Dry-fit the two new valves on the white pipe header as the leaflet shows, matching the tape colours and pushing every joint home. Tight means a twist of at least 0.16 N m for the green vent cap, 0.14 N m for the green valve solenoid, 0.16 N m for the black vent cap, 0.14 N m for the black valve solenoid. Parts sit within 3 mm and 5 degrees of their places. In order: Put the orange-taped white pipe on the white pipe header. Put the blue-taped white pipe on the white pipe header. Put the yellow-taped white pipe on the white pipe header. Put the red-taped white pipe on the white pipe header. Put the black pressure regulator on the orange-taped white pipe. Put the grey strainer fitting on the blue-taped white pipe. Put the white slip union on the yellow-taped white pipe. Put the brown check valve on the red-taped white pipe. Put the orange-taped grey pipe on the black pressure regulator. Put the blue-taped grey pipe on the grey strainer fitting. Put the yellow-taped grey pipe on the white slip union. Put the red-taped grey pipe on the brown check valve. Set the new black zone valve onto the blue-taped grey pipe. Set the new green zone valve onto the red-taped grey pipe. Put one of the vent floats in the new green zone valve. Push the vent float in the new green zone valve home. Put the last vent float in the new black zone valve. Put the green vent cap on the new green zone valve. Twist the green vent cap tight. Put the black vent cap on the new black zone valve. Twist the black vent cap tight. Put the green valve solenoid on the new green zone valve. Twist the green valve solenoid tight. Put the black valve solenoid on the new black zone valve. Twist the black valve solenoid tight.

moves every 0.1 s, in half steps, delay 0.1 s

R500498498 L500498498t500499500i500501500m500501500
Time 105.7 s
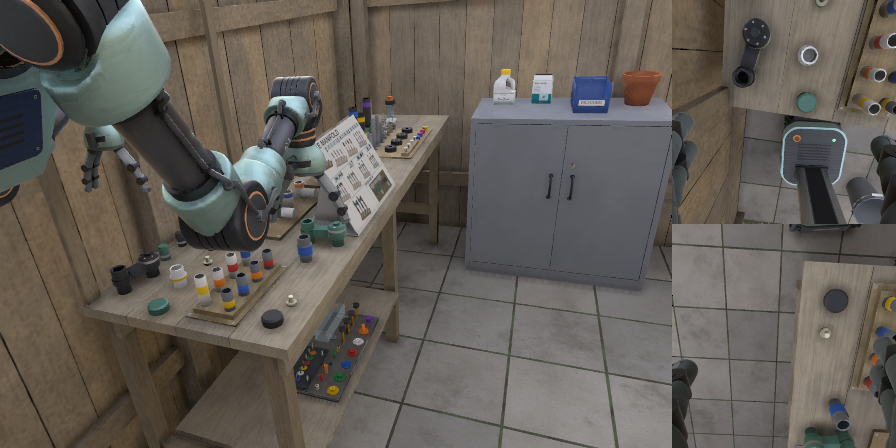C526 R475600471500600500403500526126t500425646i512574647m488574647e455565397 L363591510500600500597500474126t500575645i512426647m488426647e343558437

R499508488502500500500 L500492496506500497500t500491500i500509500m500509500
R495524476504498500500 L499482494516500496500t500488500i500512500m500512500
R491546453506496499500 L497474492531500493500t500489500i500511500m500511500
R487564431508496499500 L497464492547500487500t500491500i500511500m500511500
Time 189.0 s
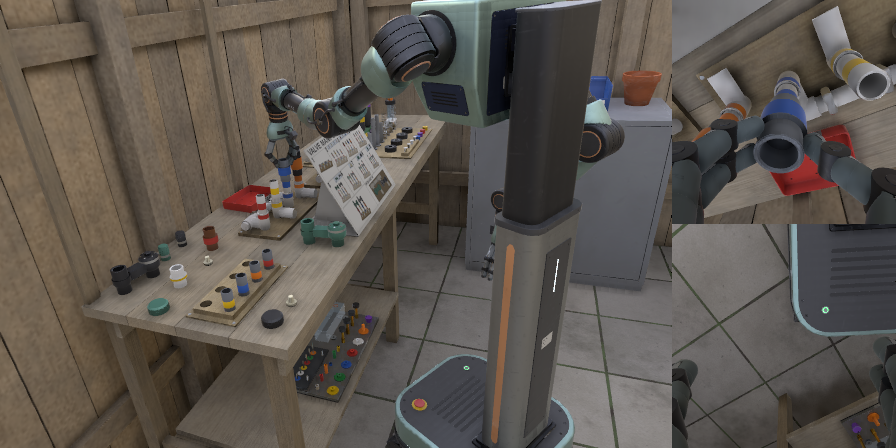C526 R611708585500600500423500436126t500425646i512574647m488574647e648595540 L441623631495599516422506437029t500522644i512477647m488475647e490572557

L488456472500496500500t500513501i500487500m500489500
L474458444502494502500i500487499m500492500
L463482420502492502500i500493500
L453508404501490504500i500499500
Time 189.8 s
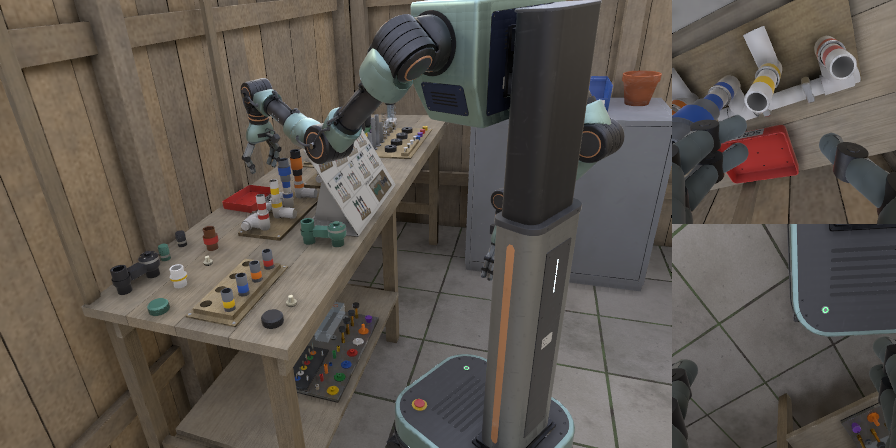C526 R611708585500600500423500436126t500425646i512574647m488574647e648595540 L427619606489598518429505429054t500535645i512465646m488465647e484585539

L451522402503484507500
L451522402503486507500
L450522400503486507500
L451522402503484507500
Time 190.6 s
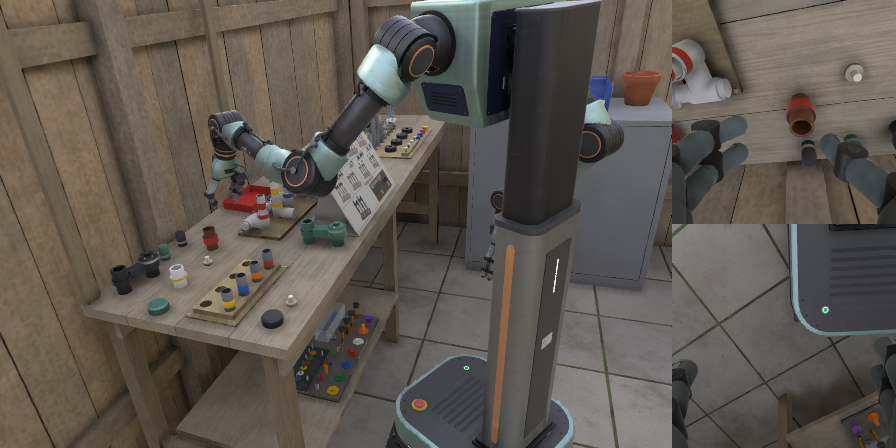C526 R611708585500600500423500436126t500425646i512574647m488574647e648595540 L404629565475595519446503416054t500535645i512465646m488465647e474589499

L451522402501486506500
L451522402503486508500
L452522400501486508500
L452522400501488506500
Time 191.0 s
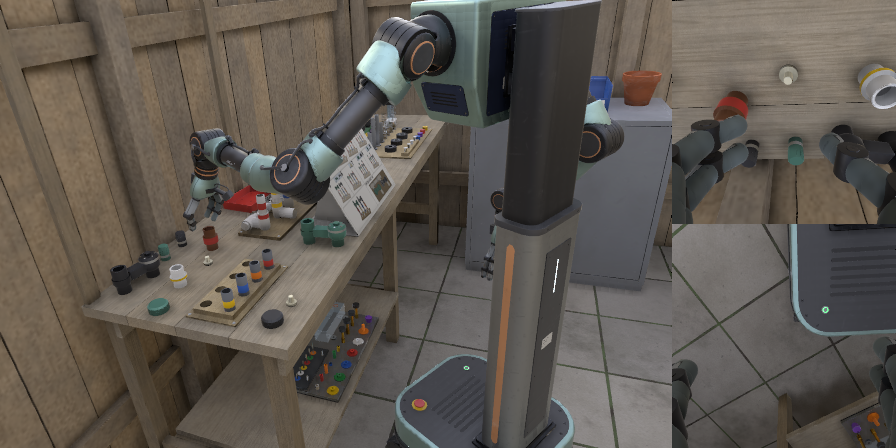C526 R611708585500600500423500436126t500425646i512574647m488574647e648595540 L392634545468593517455501411054t500535645i512465646m488465647e471584483

L455526407501490506500
L458532413501490506500
L470534439499492504500
L484530469500496502500
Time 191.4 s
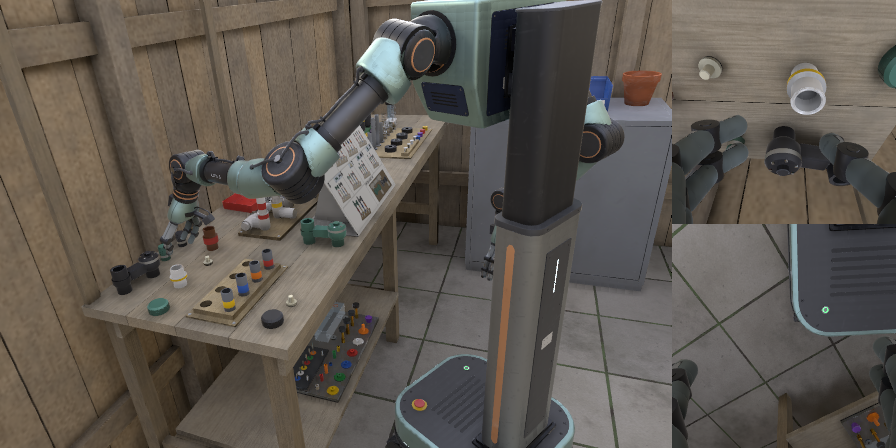C526 R611708585500600500423500436126t500425646i512574647m488574647e648595540 L381640525463592515463501407054t500535645i512465646m488465647e470578473

L497518492500498502500
L502506498
hold
hold
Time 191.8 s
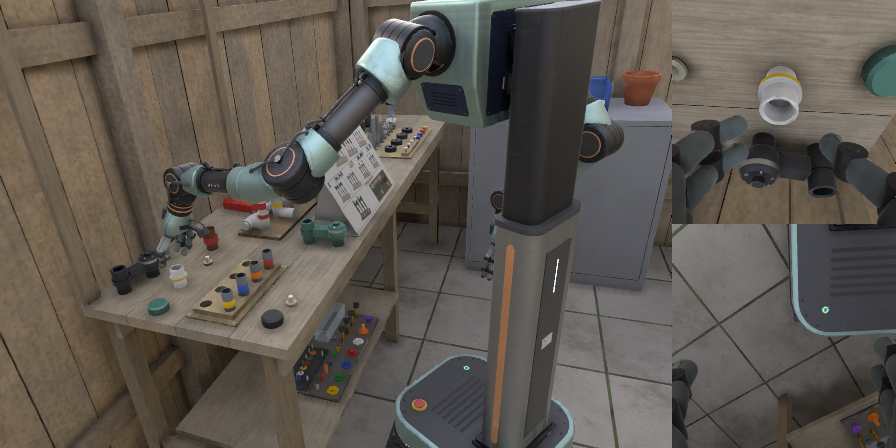C526 R611708585500600500423500436126t500425646i512574647m488574647e648595540 L379645521462591514465500406054t500535645i512465646m488465647e470579474

L504520501t500496500i500504500m500504500
L504542501t500495500i500505500m500505500
L504546501i500505500m500505500
L502534502t500495500i500505500m500505500
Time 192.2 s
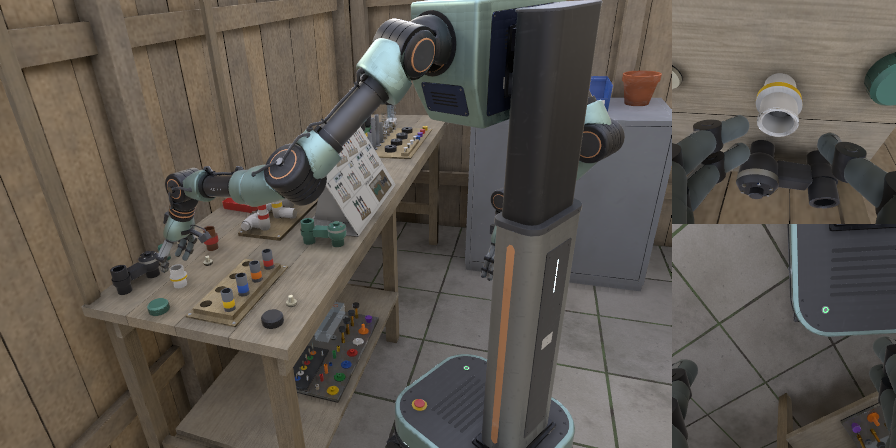C526 R611708585500600500423500436126t500425646i512574647m488574647e648595540 L379650520462591514465500406049t500533645i512467647m488467647e471581476

L504522501t500495500i500505500m500505500
L502512500t500495500i500505500m500505500
L502504500t500495500i500505500m500505500
Lt500495500i500505500m500505500
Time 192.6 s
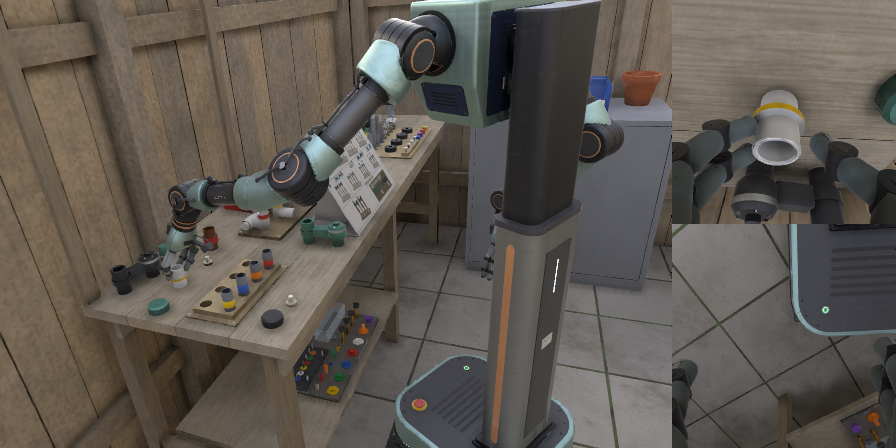C526 R611708585500600500423500436126t500425646i512574647m488574647e648595540 L379656521462591514465500406038t500527645i512473646m488473647e471583479

Lt500495500i500505500m500505500
Lt500495500i500505500m500505500
Lt500501500i500505500m500505500
Lt500499500i500501500m500501500
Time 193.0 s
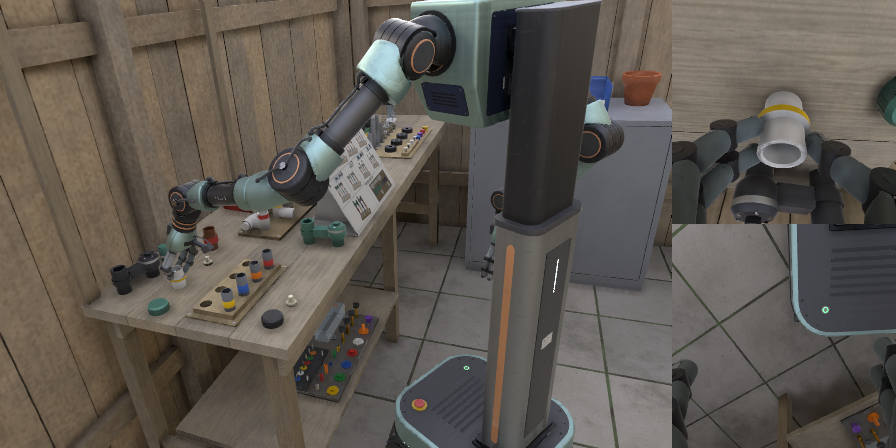C526 R611708585500600500423500436126t500425646i512574647m488574647e648595540 L379656521462591514465500406029t500523646i512477647m488478647e471583479

Lt500485494i500511496m500510496
Lt500470486i500519492m500519492
Lt500463480i500527488m500527488
Li500528488
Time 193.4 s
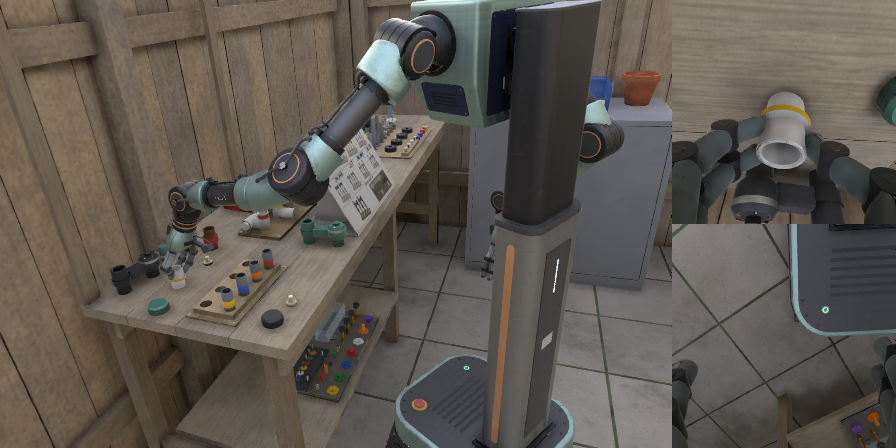C526 R611708585500600500423500436126t500425646i512574647m488574647e648595540 L379656521462591514465500406025t500521644i512478646m488479646e471583479

L502496500t500468483m500529488
L502482500i500528488m500529487
L503464505500502502500
L513440520
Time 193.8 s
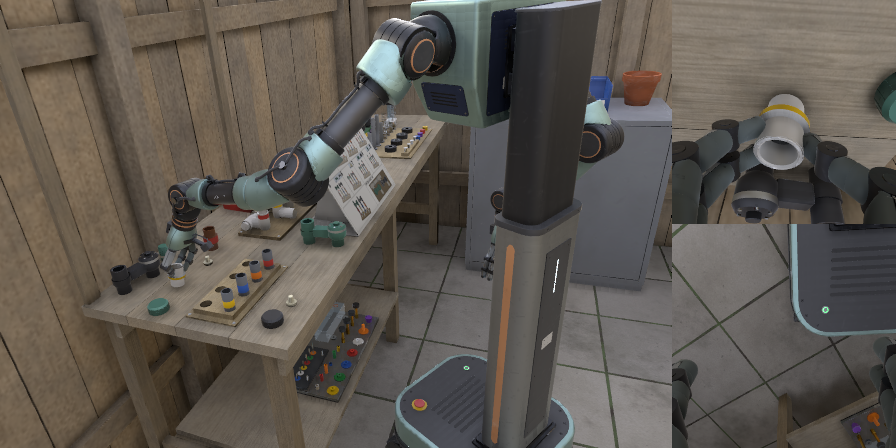C526 R611708585500600500423500436126t500425646i512574647m488574647e648595540 L379653521462591514465500406024t500519644i512479646m488478647e471582479

L526430542500504500500
L541436567500506500500
L549450582500506500500
L554460591500506500500
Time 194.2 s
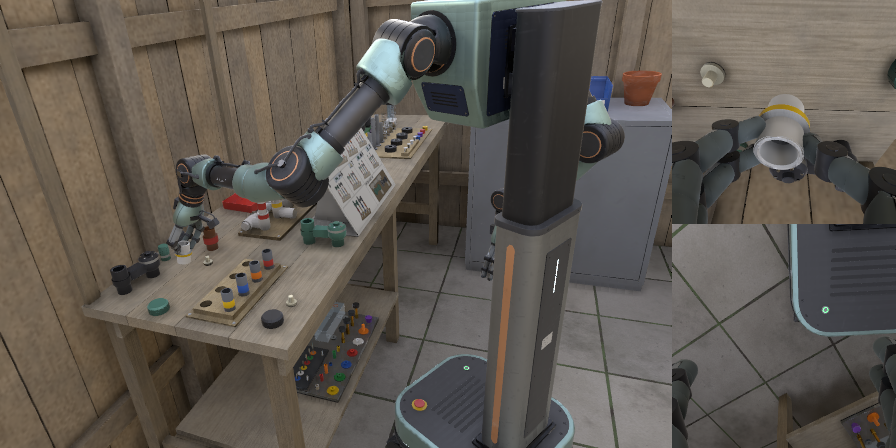C526 R611708585500600500423500436126t500425646i512574647m488574647e648595540 L386641531462591515461499408024t500519644i512479646m488478647e471581475

L552462590500506500500
L552464588500508498500
L552462590502508498500
L552464590502508500500
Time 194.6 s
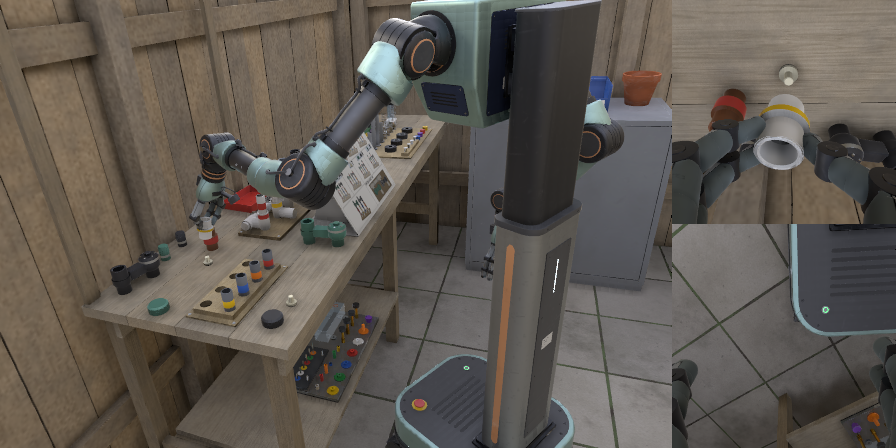C526 R611708585500600500423500436126t500425646i512574647m488574647e648595540 L397634549463591517457500410024t500519644i512479646m488478647e474587482

L554464591500508500500
L552464588500510500500
L552464588500510500500
L554462589500508500500
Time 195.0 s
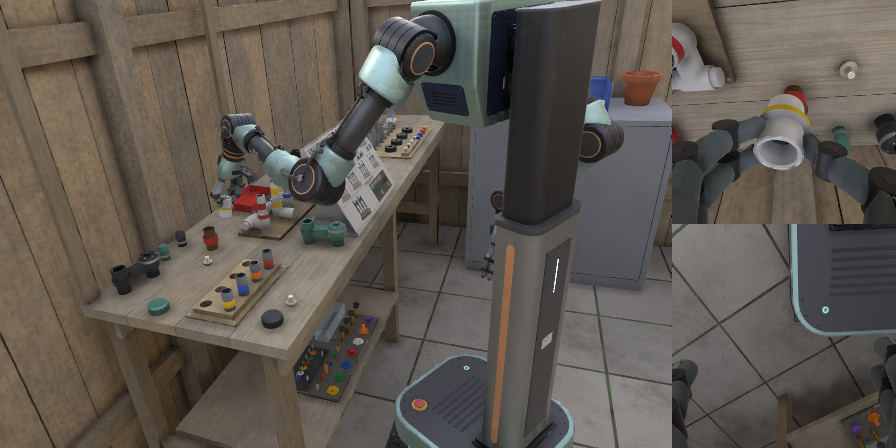C526 R611708585500600500423500436126t500425646i512574647m488574647e648595540 L408627568464591520451500413024t500519644i512479646m488478647e479593497

L552462588500508500500
L552464588500508500500
L554464589500508500500
L552464586500508500500
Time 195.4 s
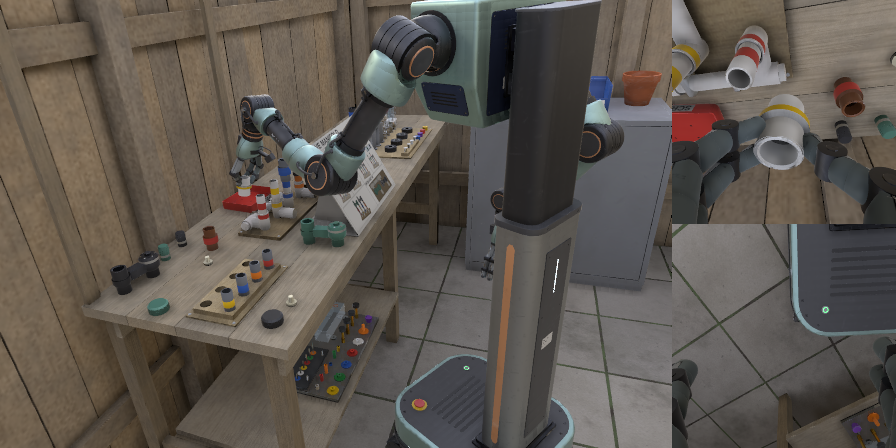C526 R611708585500600500423500436126t500425646i512574647m488574647e648595540 L419619587466591522446500416024t500519644i512479646m488478647e486596516

L552464588500508500500
L552468586500506500500
L549476582502504500500
L538494562502504500500
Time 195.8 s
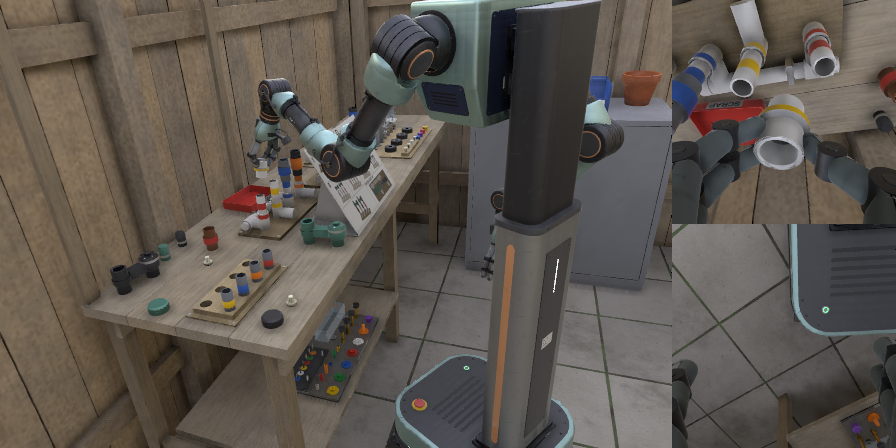C526 R611708585500600500423500436126t500425646i512574647m488574647e648595540 L430613606467591524442500418024t500519644i512479646m488478647e494594534

L521512533t500471486i500526489m500528488
L508512511t500477490i500522491m500524490
L502506500t500479491i500520492m500522491
hold
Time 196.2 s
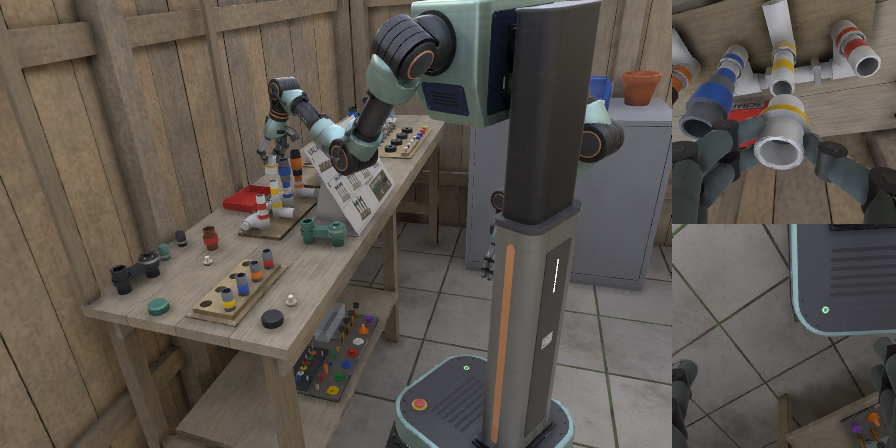C526 R611708585500600500423500436126t500425646i512574647m488574647e648595540 L434614612467591524441500419024t500520644i512479646m488479647e499592541

L502498498t500478491
hold
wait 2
L501498496
hold
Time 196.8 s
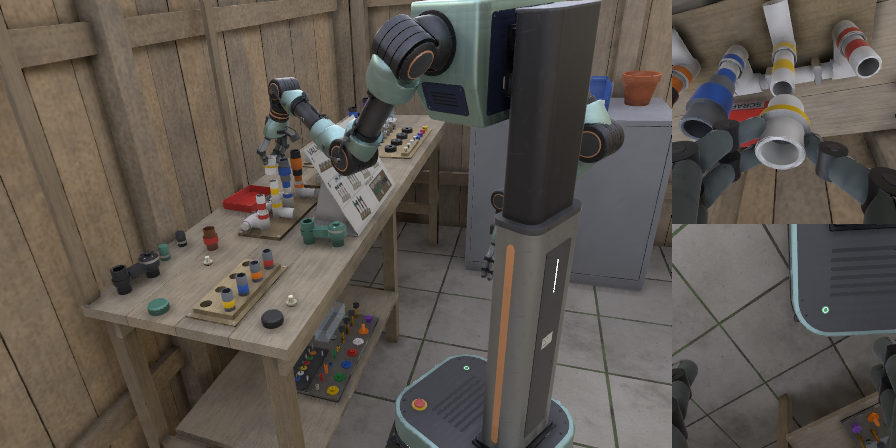C526 R611708585500600500423500436126t500425646i512574647m488574647e648595540 L435614612467591524441500419025t500521645i512479646m488479646e500592541

hold
hold
L500502500499500494500
L500508502498500486500
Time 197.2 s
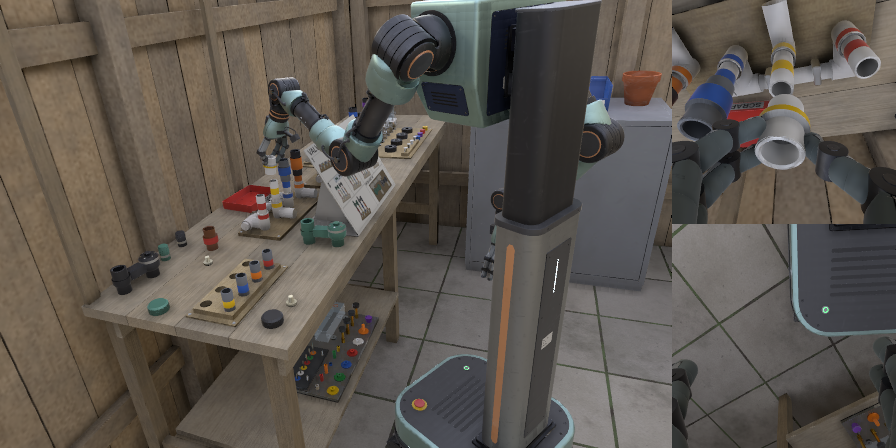C526 R611708585500600500423500436126t500425646i512574647m488574647e648595540 L435615612468591524441501419025t500521645i512479646m488479646e500592541

L498512502496500483500
L498512500498500484500
L500512500499500490500
L500510498
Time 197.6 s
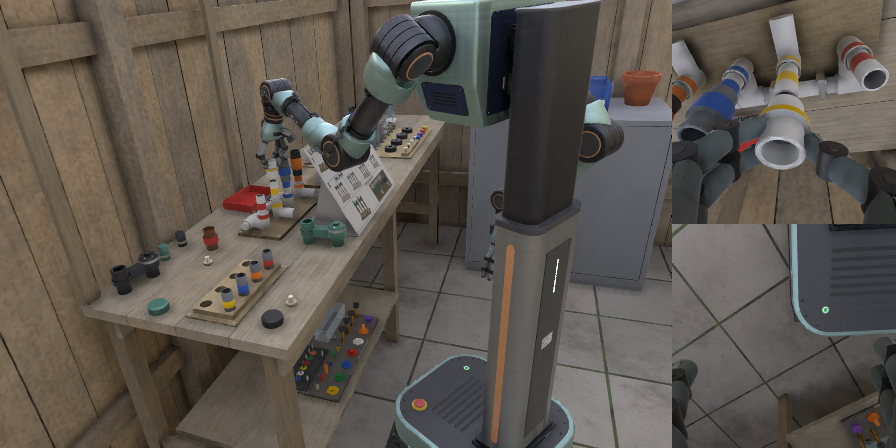C526 R611708585500600500423500436126t500425646i512574647m488574647e648595540 L434618613478595523441506419025t500521645i512479646m488479646e495589542

L502510498
L502510498
L502516498
L502526498
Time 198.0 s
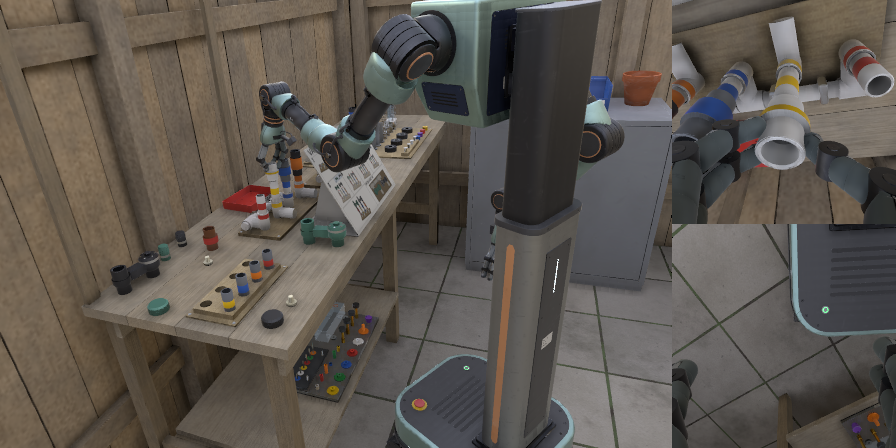C526 R611708585500600500423500436126t500425646i512574647m488574647e648595540 L434620613479595522441506419025t500521645i512479646m488479646e494590541

L502534498
L500536498
L500542498
L501548496
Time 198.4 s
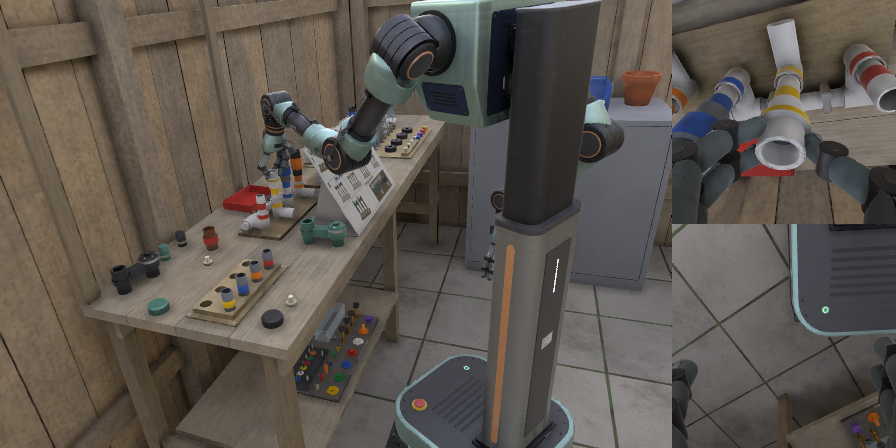C526 R611708585500600500423500436126t500425646i512574647m488574647e648595540 L434626613478595523441506419025t500521645i512479646m488479646e495591540

L501550496t500472487i500521493m500522492
L501544496t500469484i500524492m500524490
L501524496t500466482i500526491m500527489
L501502496
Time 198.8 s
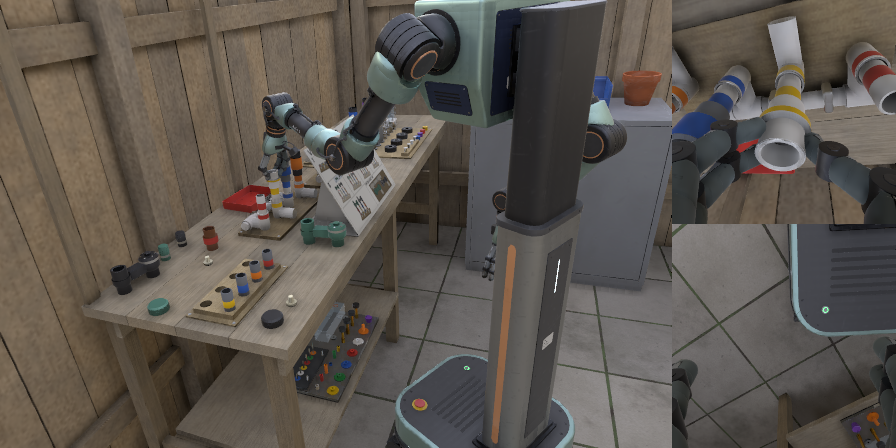C526 R612708584499600500423500436126t500425646i512574647m488574647e648595540 L434627613477594525441507419024t500520644i512479645m488479646e495591540

L500494498i500527490
L500490498m500528488
hold
hold
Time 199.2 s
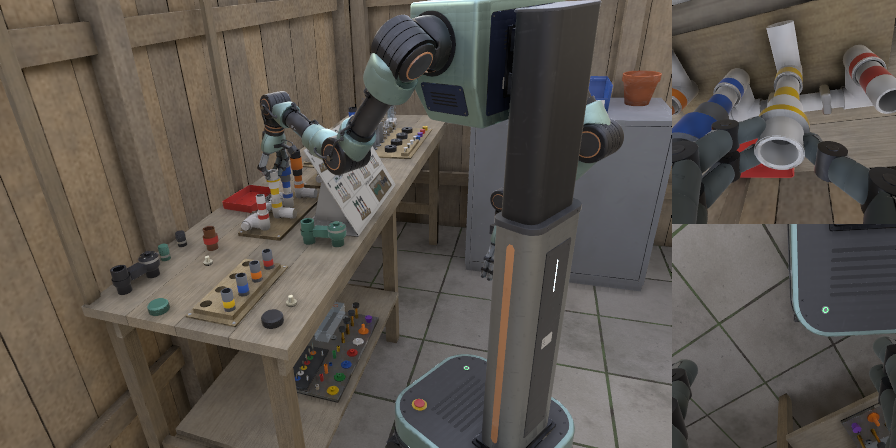C526 R611708585500600500423500436126t500425646i512574647m488574647e648595540 L434626613479595522441506419024t500520644i512479646m488479646e495591540

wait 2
Lt500482493i500514495m500515495
L502494498t500500499i500501500m500501500
Lt500501500i500499500m500499500
L502490498500500500500t500502500i500497500m500497500
L500478498t500503500i500496500m500497500
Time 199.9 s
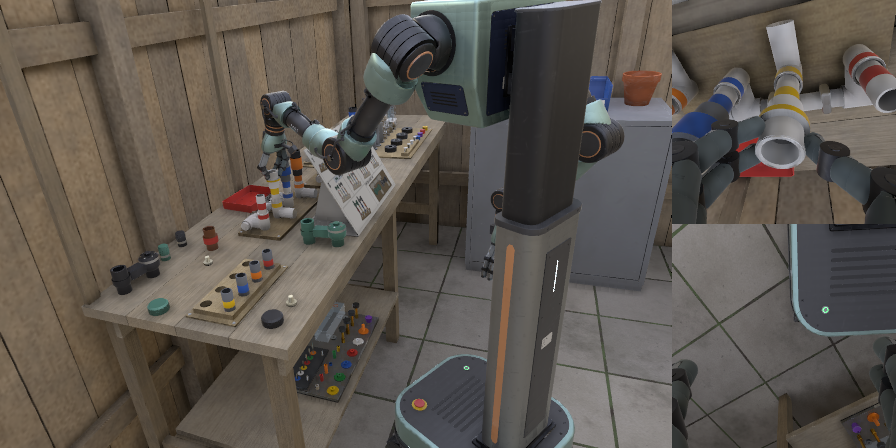C526 R611708585500600500423500436126t500425646i512574647m488574647e648595540 L434626613479595523441506419028t500522645i512478646m488477647e495591540

L499466496t500508500i500492500m500492500
L488446484500498502500t500513501i500488500m500489500
L472440468500496502500i500491500
L453470449499492504500
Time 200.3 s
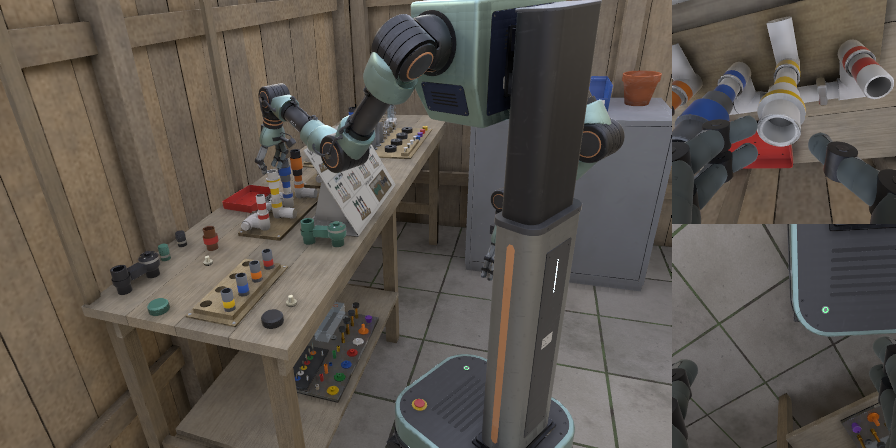C526 R611708585500600500423500436126t500425646i512574647m488574647e648595540 L433619612478595522442506419042t500529645i512470646m488471647e494590541

L435514432499488504500
L428542425499486506500
L430548425501486506500
L434550426501488506500
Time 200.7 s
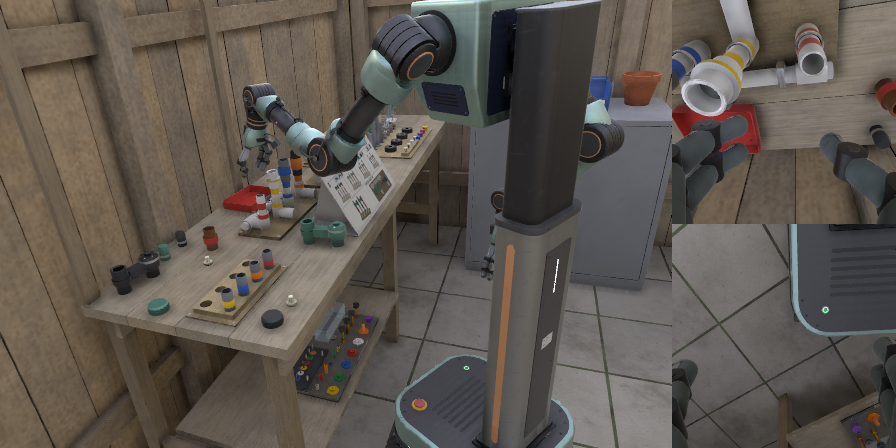C526 R611708585500600500423500436126t500425646i512574647m488574647e648595540 L420619600473594520448504415054t500536646i512465646m488465647e486590532

L434548428499486508500
L431550429499486508500
L431550430499486508500
L433548430499488506500
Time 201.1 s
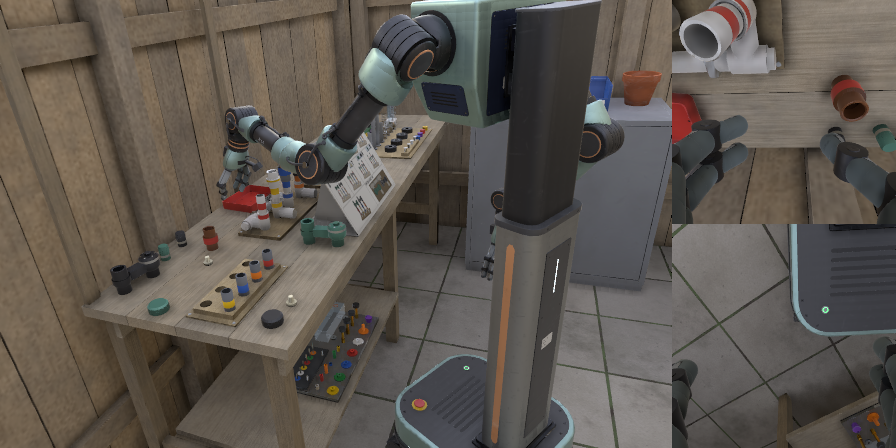C526 R611708585500600500423500436126t500425646i512574647m488574647e648595540 L405630585467593517456501410054t500536646i512465646m488465647e480591520

L439544435501490506500
L451534446
L469522465499496504500
L486508484
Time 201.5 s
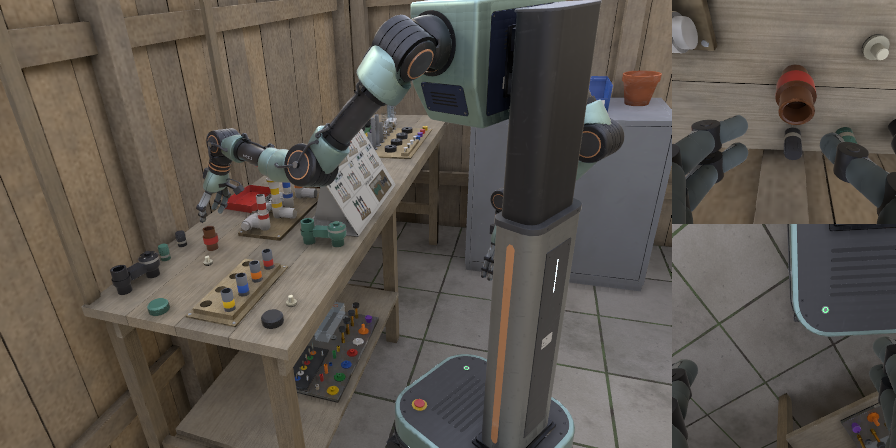C526 R611708585500600500423500436126t500425646i512574647m488574647e648595540 L391640572463592515463500407054t500536646i512465646m488465647e475589513

hold
L502496500
hold
L502502498t500496500i500504500m500504500
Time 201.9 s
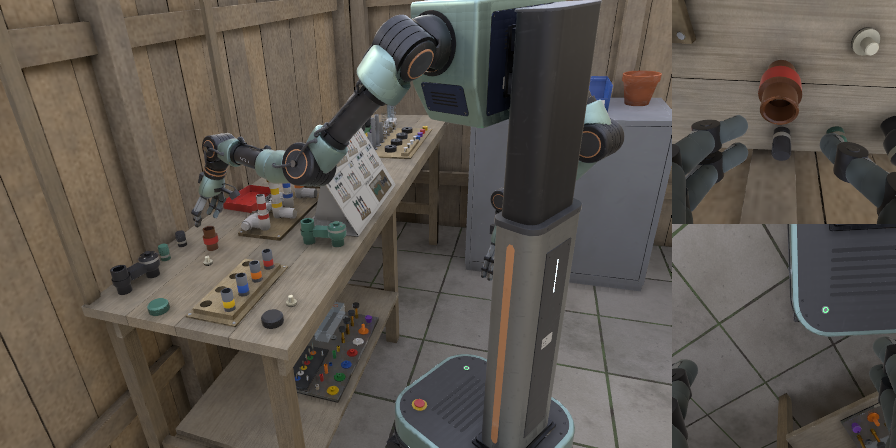C526 R611708585500600500423500436126t500425646i512574647m488574647e648595540 L389641570462591514464499407054t500536646i512465646m488465647e474588512

L502522500t500495500i500505500m500505500
L504542501502500498500t500495500m500505500
L504546501t500495500i500505500m500505500
L502538500t500495500i500505500m500505500
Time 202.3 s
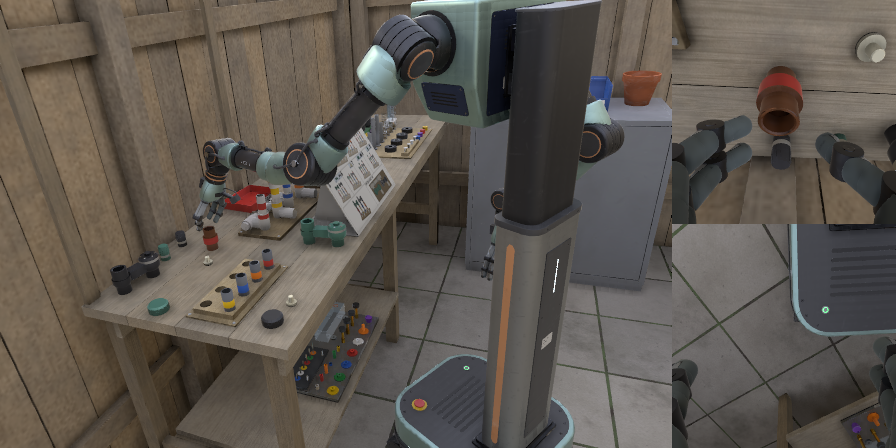C526 R611708585500600500423500436126t500425646i512574647m488574647e648595540 L389646570462591515464500407046t500532646i512469646m488469647e475588513

L502524500t500495500i500505500m500506500
L502512500t500495500i500505500m500506500
Lt500495500i500505500m500505500
L502498498t500495500i500505500m500506500
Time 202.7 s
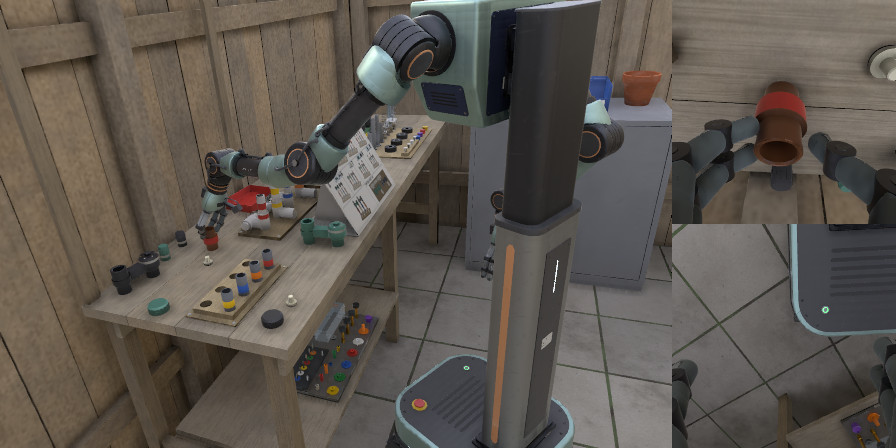C526 R611708585500600500423500436126t500425646i512574647m488574647e648595540 L389652570463591515464501407035t500526646i512474646m488474647e475588515

Lt500495500i500505500m500506500
Lt500499500i500501500m500501500
Lt500485495i500510497m500510497
Lt500472487i500520493m500520492
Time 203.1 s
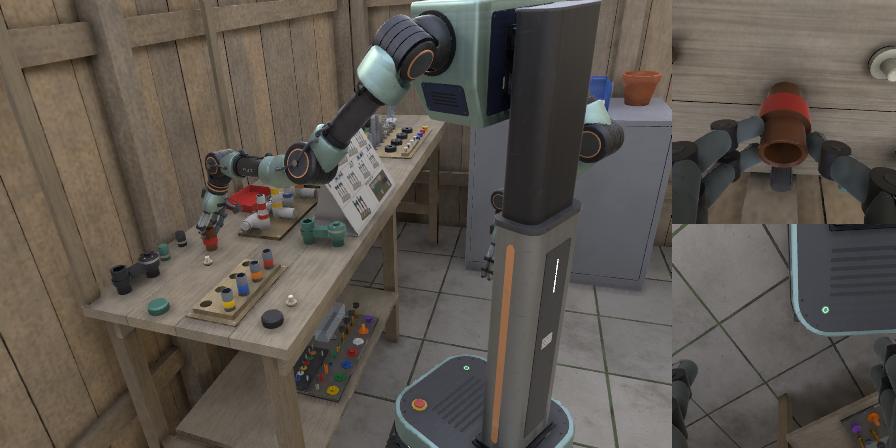C526 R611708585500600500423500436126t500425646i512574647m488574647e648595540 L389652570462591515464501407029t500524646i512477647m488478647e475588515

Lt500464480i500528488m500528487
hold
Lt500467482i500529487m500530486
hold
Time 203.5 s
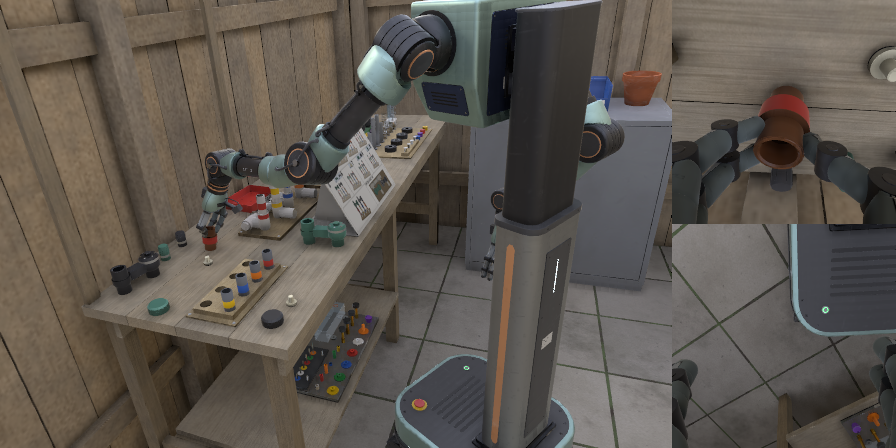C526 R611708585500600500423500436126t500425646i512574647m488574647e648595540 L389652570463591515464501407024t500519644i512478646m488478647e475588515

L502496498
L502484498
L504464501
L515436508500502502500
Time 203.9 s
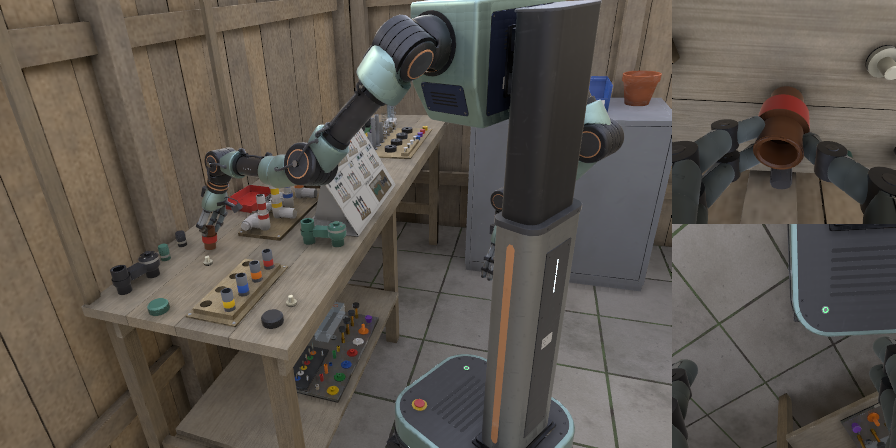C526 R611708585500600500423500436126t500425646i512574647m488574647e648595540 L389650570463591515464501407024t500519644i512478646m488478647e475588514

L532418519500506502500
L552416530500510500500
L565426538500514500500
L571434543500516500500
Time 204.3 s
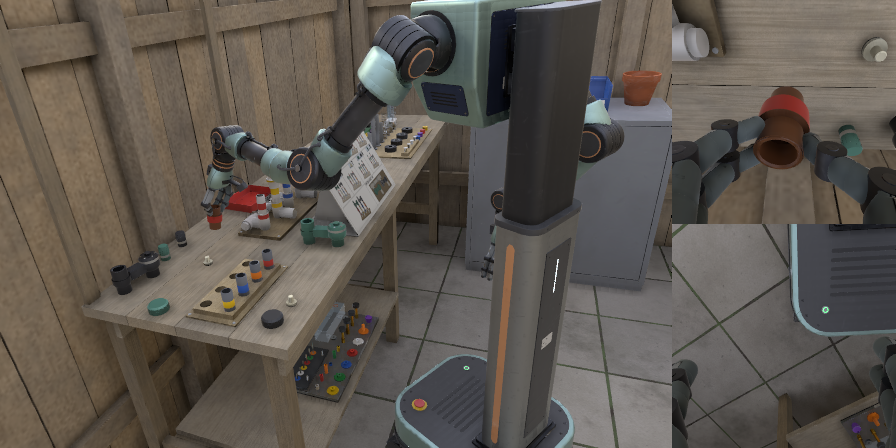C526 R611708585500600500423500436126t500425646i512574647m488574647e648595540 L397635574463591517459500409024t500519644i512478646m488478647e477590511

L574436545498516500500
L573436543498514500500
L571436542500514500500
L573440543500514500500
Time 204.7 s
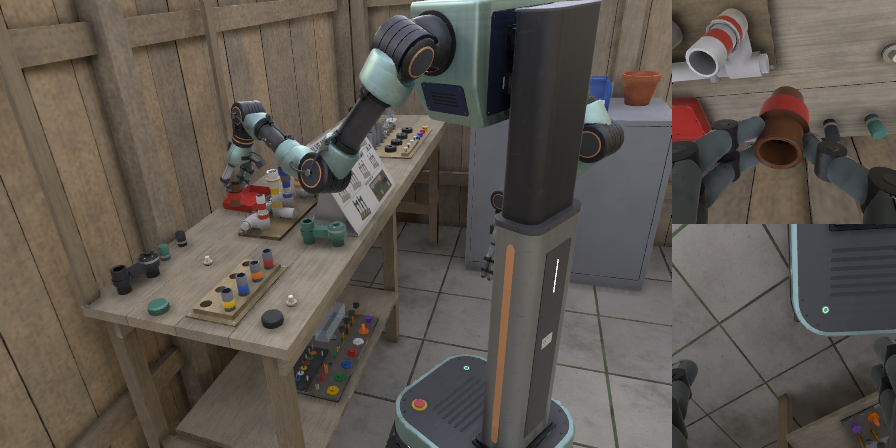C526 R611708585500600500423500436126t500425646i512574647m488574647e648595540 L412621583464591520449499414024t500519644i512478646m488478647e482594514

L571448541500512500500
L554472532500510500500
L534498519
L515508508
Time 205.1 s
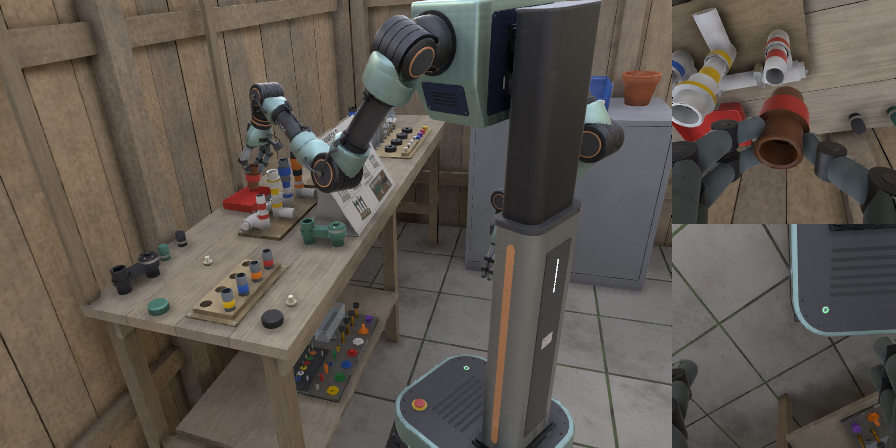C526 R611708585500600500423500436126t500425646i512574647m488574647e648595540 L425613591466591523442499419024t500519644i512478646m488478647e489596522

Lt500468484i500530487m500531486
hold
hold
L500502498501500492500
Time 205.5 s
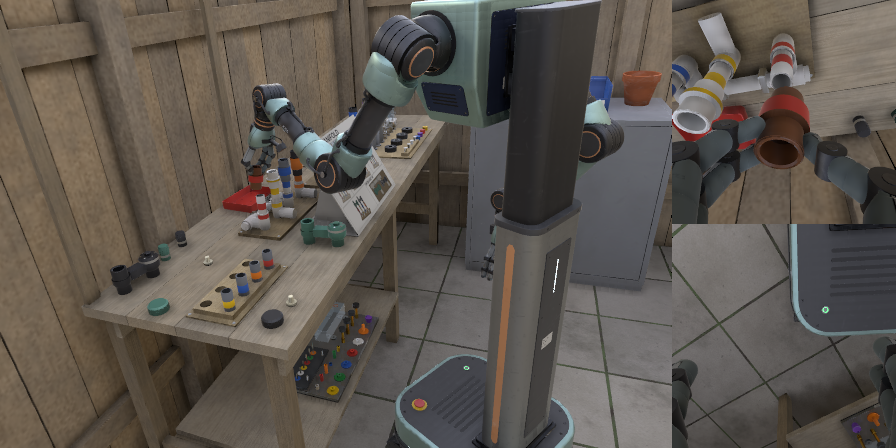C526 R611708585500600500423500436126t500425646i512574647m488574647e648595540 L426615591466591523442499419024t500520644i512479646m488479647e491597523

L498508500502500484500
L496512499503500480500
L498512500503500480500
L500510498502500488500
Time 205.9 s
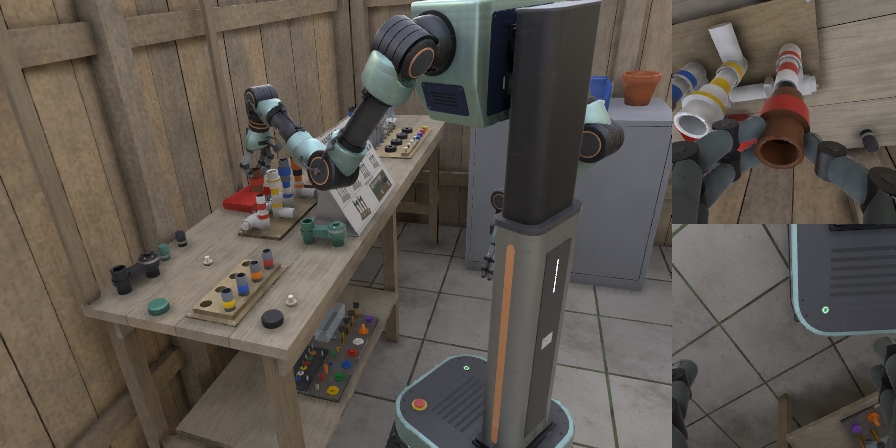C526 R611708585500600500423500436126t500425646i512574647m488574647e648595540 L426617592477594524442507419024t500520645i512479646m488479647e487595522

L502510498
L504510499
L504510499
L502516498
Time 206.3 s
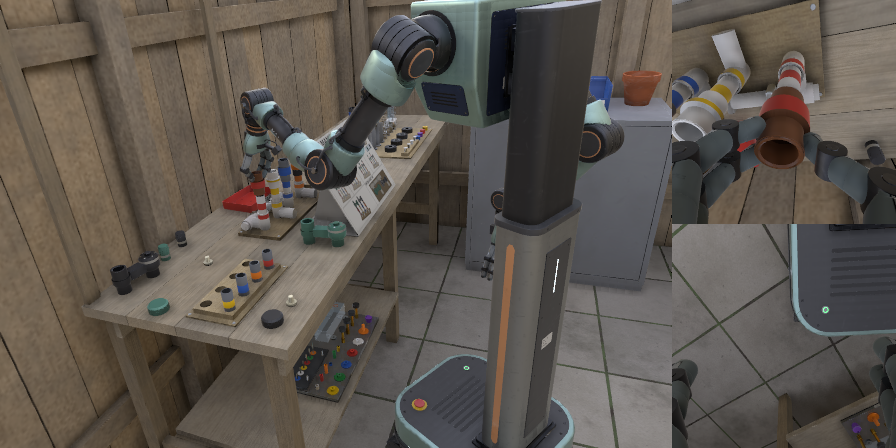C526 R611708585500600500423500436126t500425646i512574647m488574647e648595540 L426620592480595525443509419024t500520645i512479646m488479647e485594521

L500524500
L500532498
L502536498
L502542498
